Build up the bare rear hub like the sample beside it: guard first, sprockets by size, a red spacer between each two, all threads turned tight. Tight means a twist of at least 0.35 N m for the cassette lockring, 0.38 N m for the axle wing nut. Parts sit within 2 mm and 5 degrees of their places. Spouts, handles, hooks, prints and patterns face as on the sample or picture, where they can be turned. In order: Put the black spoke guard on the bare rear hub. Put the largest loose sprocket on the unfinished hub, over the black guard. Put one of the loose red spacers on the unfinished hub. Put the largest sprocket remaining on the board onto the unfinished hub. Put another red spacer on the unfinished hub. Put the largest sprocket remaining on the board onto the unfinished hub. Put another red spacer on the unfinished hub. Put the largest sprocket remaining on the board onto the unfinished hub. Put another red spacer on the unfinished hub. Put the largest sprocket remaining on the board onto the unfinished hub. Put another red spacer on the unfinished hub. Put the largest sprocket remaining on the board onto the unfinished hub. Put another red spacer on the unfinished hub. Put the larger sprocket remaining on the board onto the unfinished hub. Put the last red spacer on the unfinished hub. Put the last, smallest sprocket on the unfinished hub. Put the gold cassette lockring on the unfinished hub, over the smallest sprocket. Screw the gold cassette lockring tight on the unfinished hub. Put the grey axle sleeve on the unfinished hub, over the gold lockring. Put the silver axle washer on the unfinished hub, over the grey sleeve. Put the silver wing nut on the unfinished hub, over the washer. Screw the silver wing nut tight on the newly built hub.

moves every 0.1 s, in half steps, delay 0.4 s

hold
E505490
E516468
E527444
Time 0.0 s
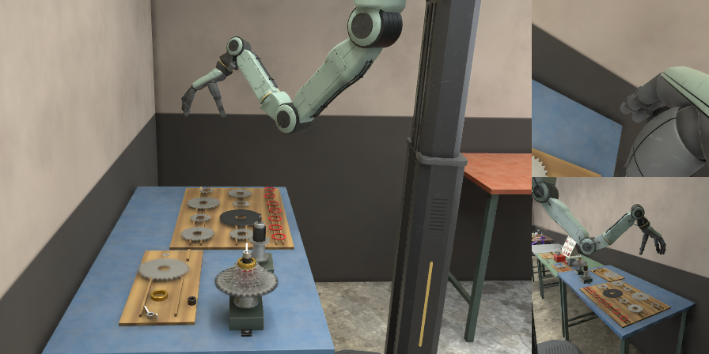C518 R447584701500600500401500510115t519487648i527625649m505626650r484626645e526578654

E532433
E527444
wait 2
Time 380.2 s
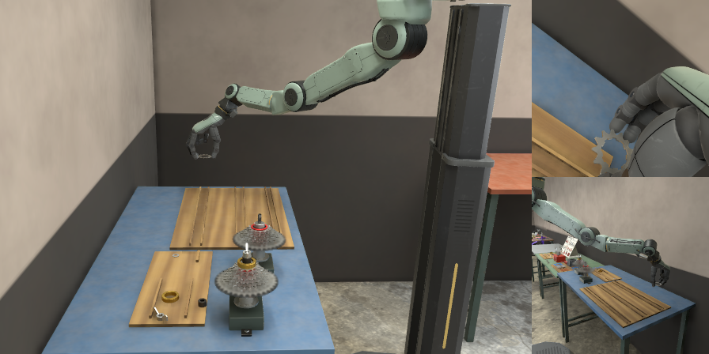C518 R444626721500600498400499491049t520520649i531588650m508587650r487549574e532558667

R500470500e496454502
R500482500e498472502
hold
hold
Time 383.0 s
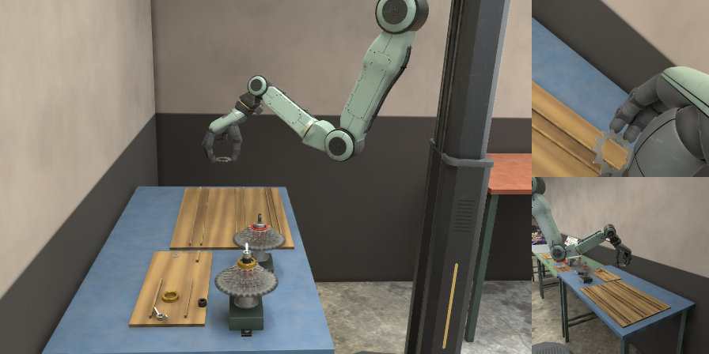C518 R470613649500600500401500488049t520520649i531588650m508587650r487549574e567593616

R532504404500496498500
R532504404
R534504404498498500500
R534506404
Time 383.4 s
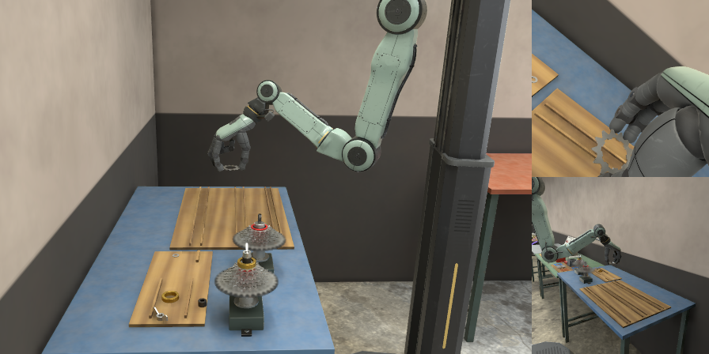C518 R476614630500600499401500487049t520520649i531588650m508587650r487549574e576595609

R534506404498498500500
R534506404
R534510404
R532512404498498500500
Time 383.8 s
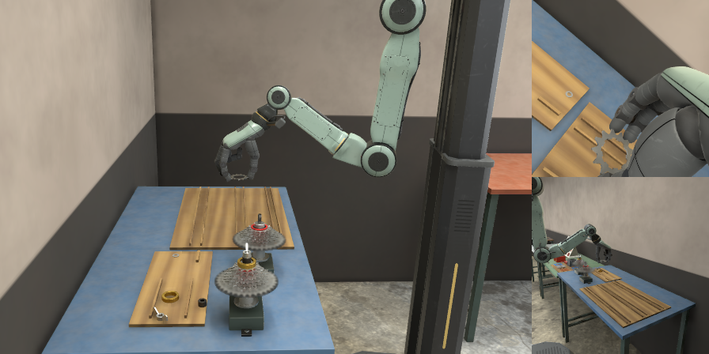C518 R484615608500600500401500486049t520520649i531588650m508587650r487549574e588597603

R533512408t499506499i499496500r500500499
R531514414500498498500
R525518425
R517524446
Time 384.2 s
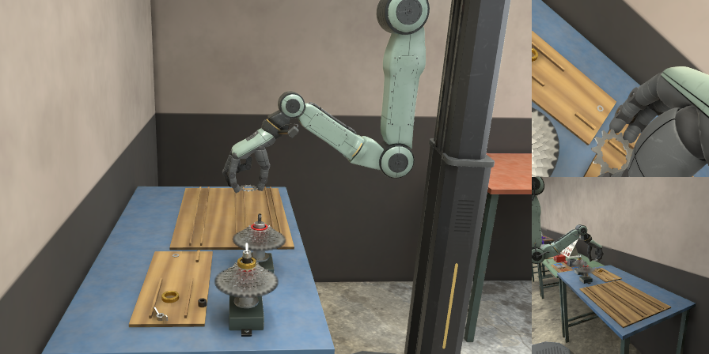C518 R492616586500600500401500485049t520520649i531588650m508587650r487549574e598597602

R511528469
R507528487
R504530498
R500530500
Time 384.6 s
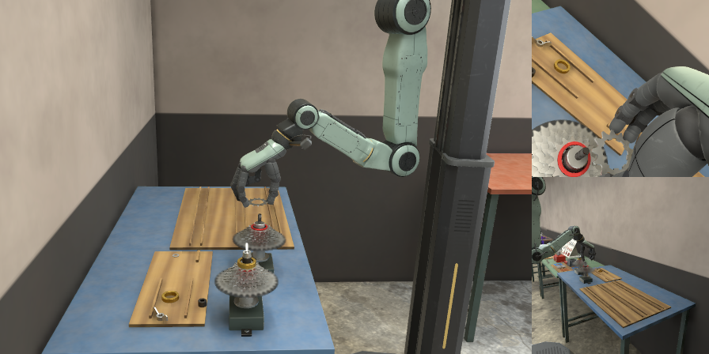C518 R499620567500600501401501484049t519519649i531587650m508587650r487549573e601596605

R498526500
hold
Rt502506500
R502500500
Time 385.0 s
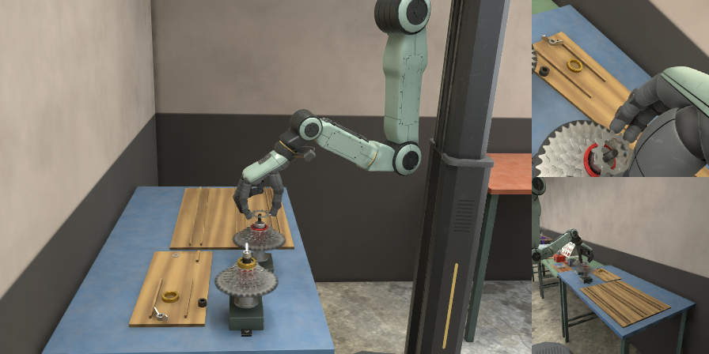C518 R500626563501600500401501484049t519519649i531587650m508587650r487549573e603596606

hold
R500502500498500502500
R498508502496502502500
R500514502494502501500
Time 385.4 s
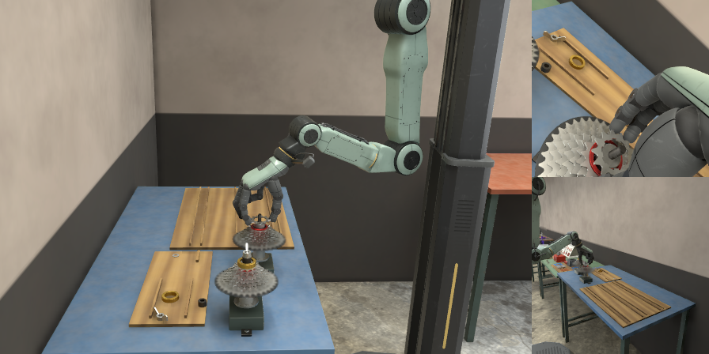C518 R500630563501600500401501484049t519519649i531587650m508587650r487549573e604596607

R500514502
R500512502
hold
hold
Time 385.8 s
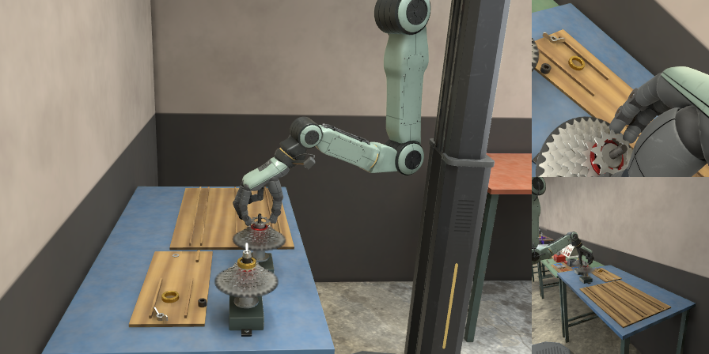C518 R500631563500600498401500484049t520519649i531587650m508587650r487549573e606596607

Rt499507499
Rt499506499i500497499m500498500
Rt500502500i500499500m500499500
Rt501500500i500501500m500500499
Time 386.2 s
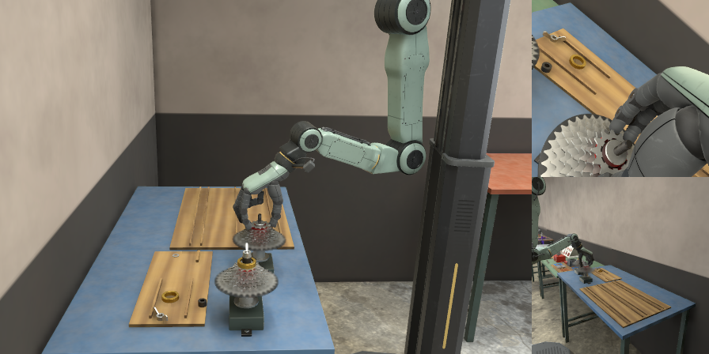C518 R500633563500600497401499485049t520519649i531587650m508587650r487549573e606596608

Rt501499500m500501500
Ri500501500
Rt500499500i500501500m500502500
Rt500498500i500503500m500503500
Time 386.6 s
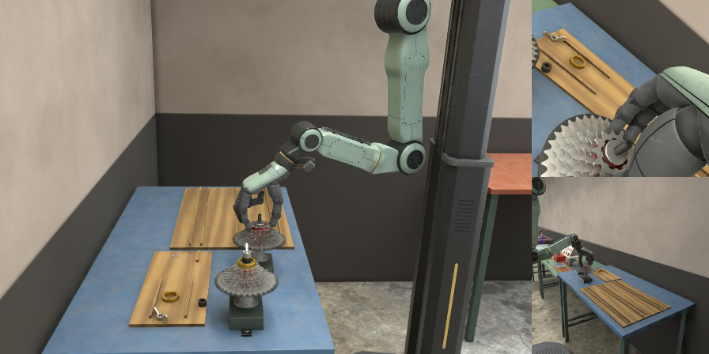C518 R500633563500600497401499485050t519519649i531588650m508587650r487549573e606596608

Rt500494500i500507500m500509500r500500501
Rt500495500i500508500m500511501r500499504
Rt500498500r500499505
Rt500501500m500502500r500499505
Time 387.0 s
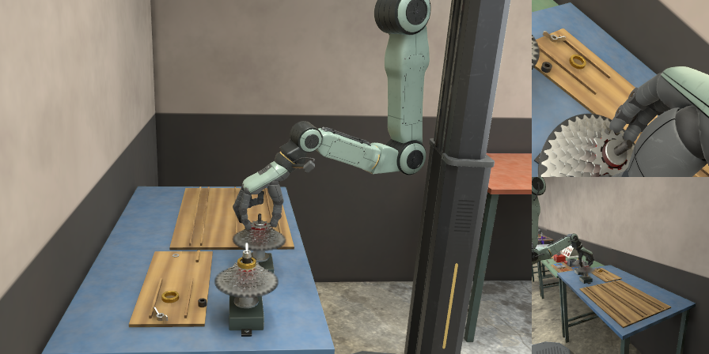C518 R500633563500600497401499485052t520518649i531589650m508588649r487549573e606596608

R500486500t500502500m500499500
R500466500m500498500
R498446498502500500500
R498434498504500500500
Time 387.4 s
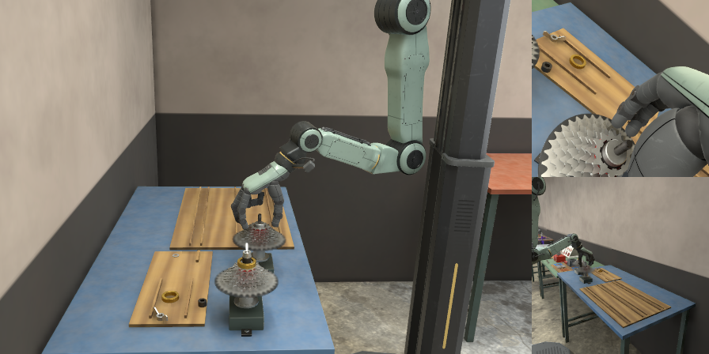C518 R500633563500600497401499485066t520513649i531597650m508599650r487548577e606596608

R493434493504500500500
R485444487504500500500
R487468489
R493488495r500500501
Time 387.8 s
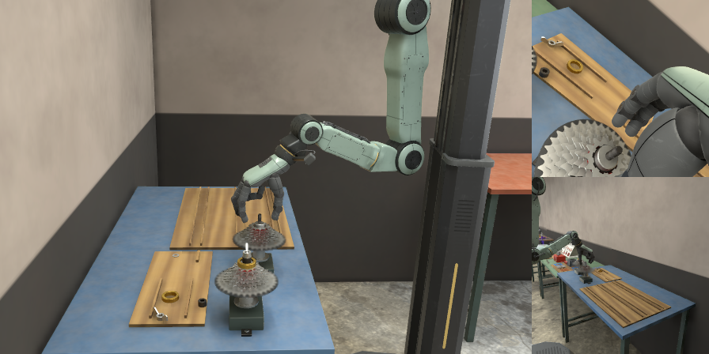C518 R500626563500600497401499485064t520515649i531597650m508597650r487548579e604596607

hold
hold
hold
Rt500498500i499503500m500497499
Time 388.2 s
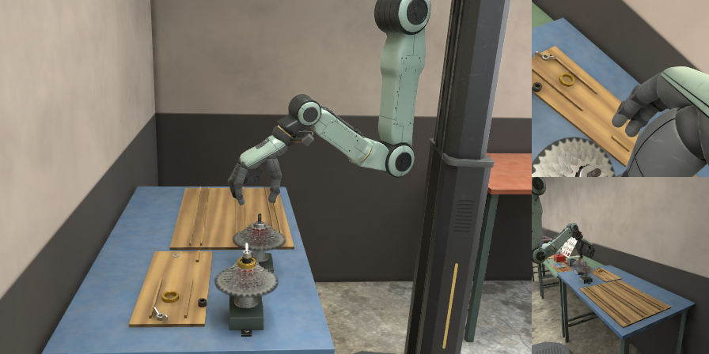C518 R498614561500600500401500485063t520515649i531597650m508597650r487548579e596597603

Rt499491501i496511501m499480490
Rt500481501i494518501m498462469
Rt500476499i491522498m500461449
Rt500482497i495515497m498477458
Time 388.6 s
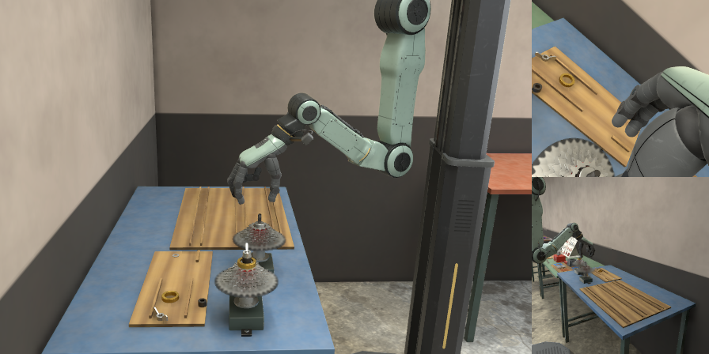C518 R498614561500600500401500485063t520515649i531597650m508597650r487548580e596597603

Ri495512497m500492473
Rt500496499i496504499m502497491
Rm501500494
Ri498500500
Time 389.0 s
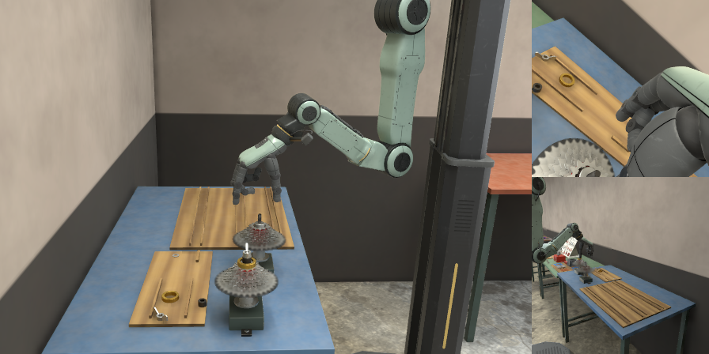C518 R498614561500600500401500485071t519497650i528613652m507561619r487548580e596597603

Rt500505501i499499500
R489498493500498500500t500509501i500496501
R476496482500494500500t500511501i500492501
R465500473500490500500t500511500i500491501
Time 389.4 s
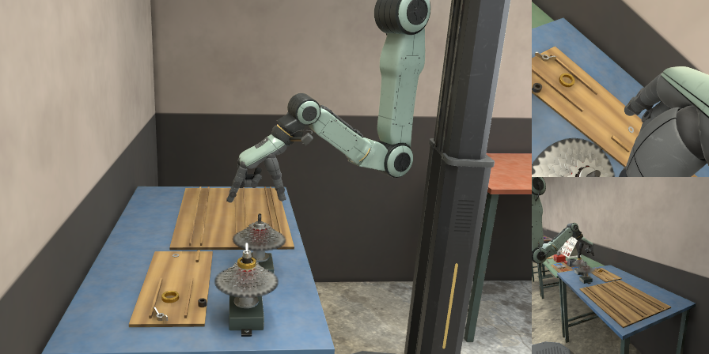C518 R498614561500600500401500485082t519487647i520624649m508551592r487548580e596597603

R457508468500486500500t500511500i500490500
R450514463500484500500t500511500i500490500
R448518461498482502500t500509498i500490500
R446524459498478502500t500510492i500490496
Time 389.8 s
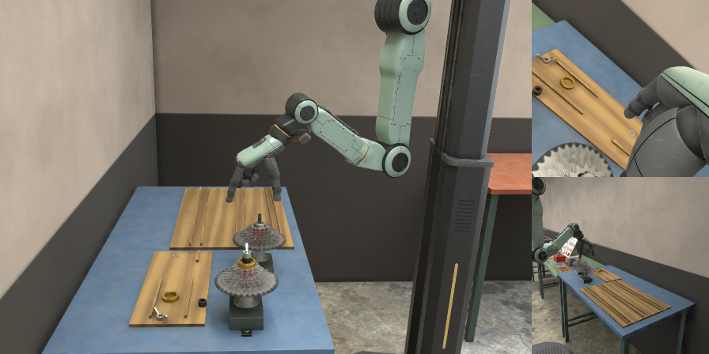C518 R495614559500600500402500482071t520496649i519619650m508552590r487548580e593597602

R446530459498476502500t501511484i500489490
R448534459498474502500t502510482i501490485
R450536461498474502500t501505490i501494489
R450538463498474502500t501503495i501497492
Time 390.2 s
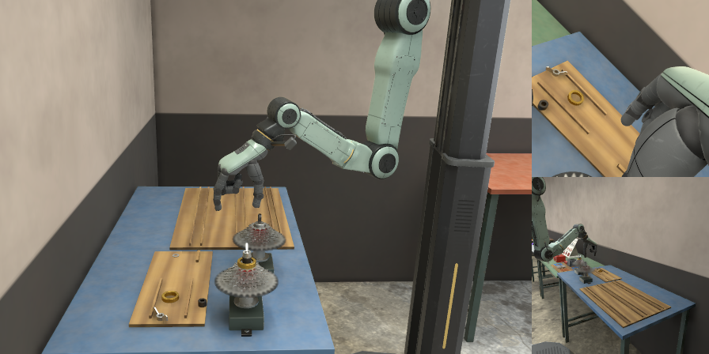C518 R483617550500600500405500468049t520511648i520605650m508552590r487548580e580596596

R452542465498474502500t501502498i500500501
R452544465498474502500t501505497i500496501m500500498r500501498
R454546464498474502500t500500499i501498496m500500499r500501500
R454548466498474502500t500502502i501495497m500500499r500500499
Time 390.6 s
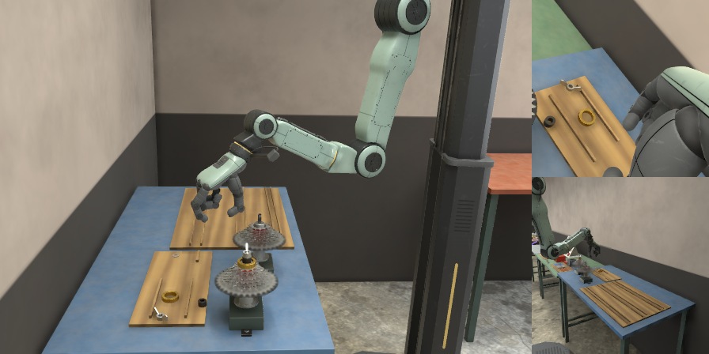C518 R472624542499600499412499452031t521522630i521592636m508552590r487548580e572594593

R457552468498474502500t500508500i501491496m500500497r500500497
R459556468498476502500t500498501i500502500m500500501r500500501
R461558470498478502500t500497499i500503499
R465558473498480502500t500494499i499506499
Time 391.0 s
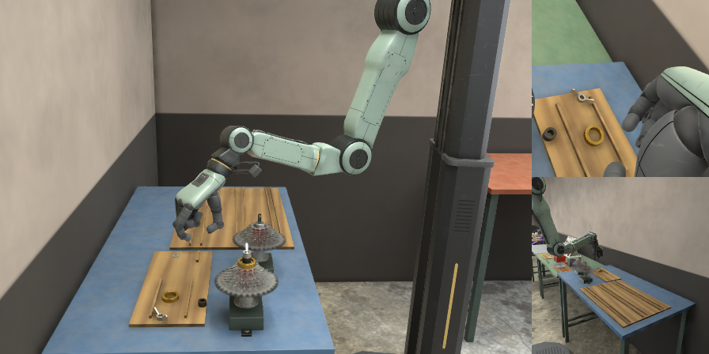C518 R460635533499600499425499434027t522525628i522589632m508552589r487549579e558590588

R470558479498482502500t500497499i500502499
R476556482498486502500
R482552486498490502500
R489544491498494502500
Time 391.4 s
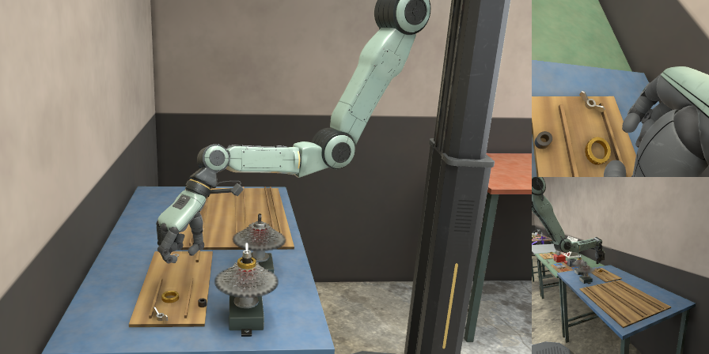C518 R452646527499600498437498422025t522526629i522588631m508552589r487549579e548585585

R493534495
R498520498
R500508500
hold
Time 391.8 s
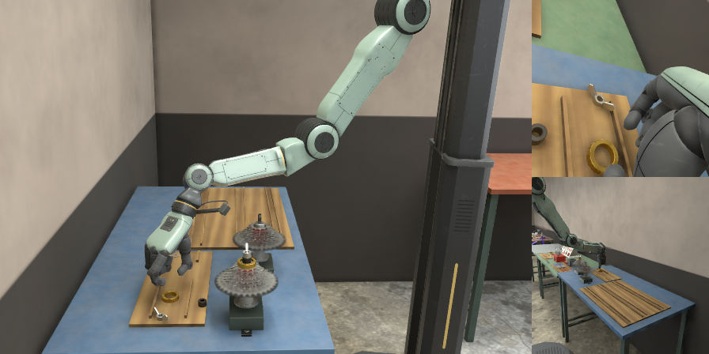C518 R446658523499600497446497416029t522523628i522590630m508552589r487549580e536578581

hold
R500512500
R500524500
R498524500
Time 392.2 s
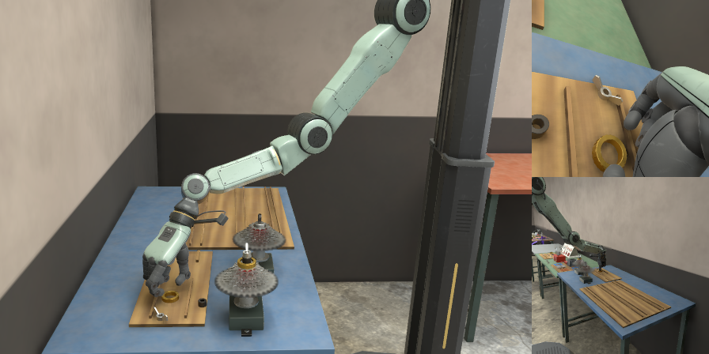C518 R445663522498600497447496415029t522523628i522590630m508552590r487549580e533575580

R500520500
R500510500
hold
R500500500
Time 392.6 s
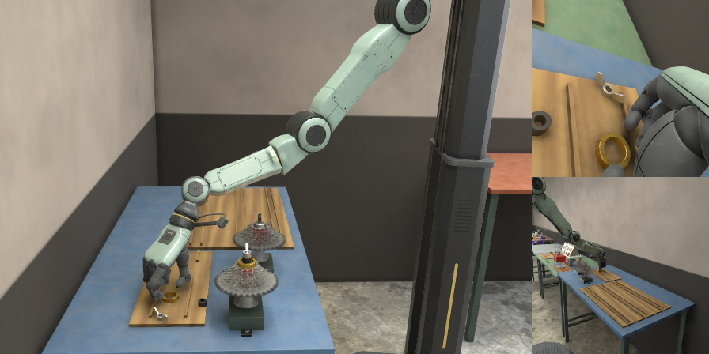C518 R445667522498600497447496415029t522523628i522590630m508552590r487549580e530572579

hold
R500500500
Rt500501500i500498500
Rt500505500i500495500
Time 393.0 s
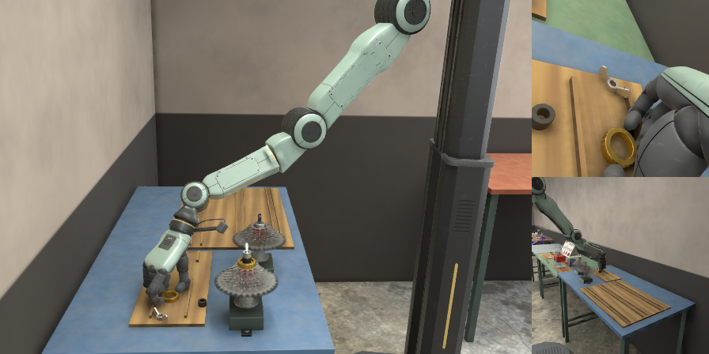C518 R445669522498600497447496415029t522523628i522590630m508552589r487549580e529571578

hold
Rt500504500i500495500
Rt500503500i500495500
Rt500498500i500499500
Rt501500500i500499499m500500499r500500499
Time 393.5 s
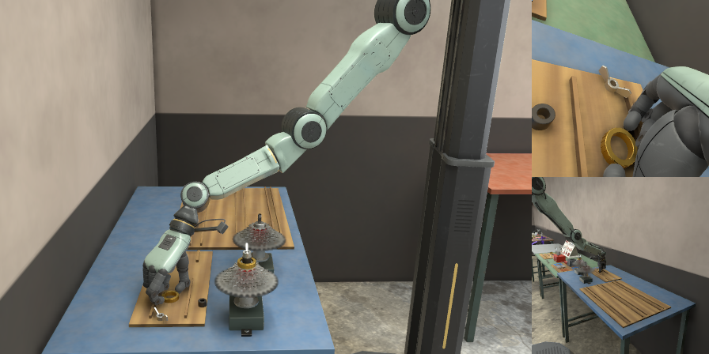C518 R445669522498600497447496415027t522524628i522588630m508552590r487549580e528571578

Rt501503499i501497498m500500496r500500496
Rt501506499i501495498
R500496500t500505499m500500496r500500496
R500492500t500505499i501494499m500500496r500500497
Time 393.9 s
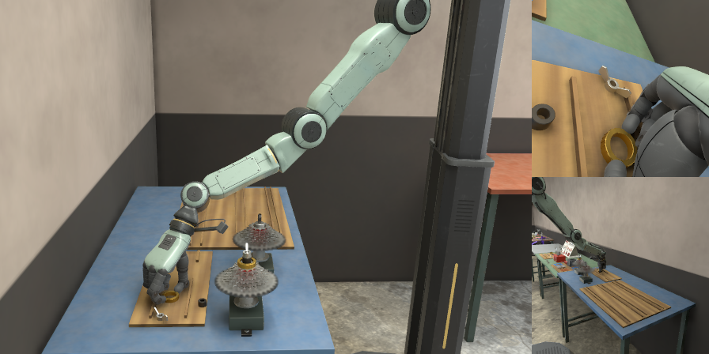C518 R445669522498600497447496415022t522527629i523583631m508552589r487549580e529571578

R500486500t500506499m500500496r500500497
R500480500m500500496r500500497
R500486500m500500496r500500497
Rm500500496r500501497
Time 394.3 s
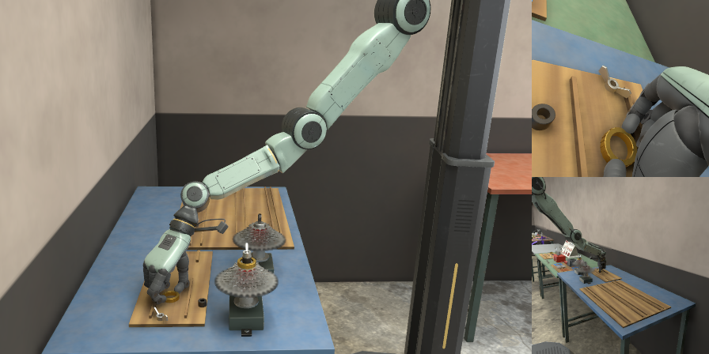C518 R445669522498600497447496415021t523528628i523583630m508553585r487549576e529571578

Rm500500497r500501497
Rm500501497r500501497
R500496500
R504478504r499501498
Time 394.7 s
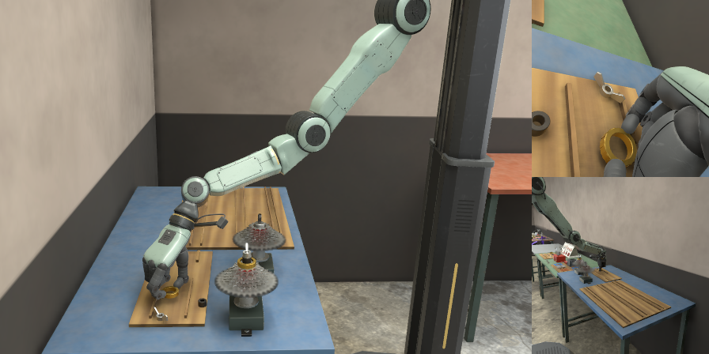C518 R445665522498600497447496415020t522528629i523583630m508553580r487549572e531573579

R509458507
R517448512
R524448518
R529448523
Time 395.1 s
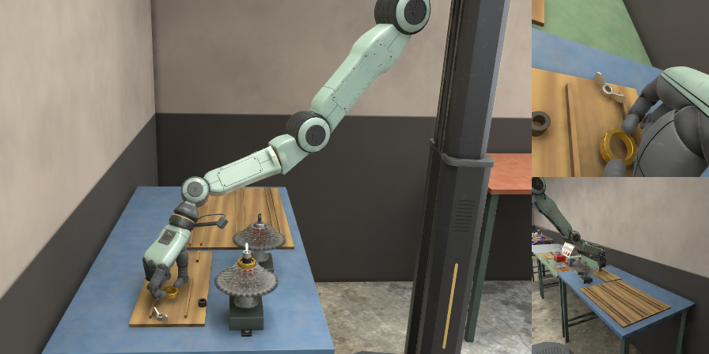C518 R445665522498600497447496415020t522529629i523583630m508554576r487550569e532573579

R533446527
R539444530
R548442535
R557442542
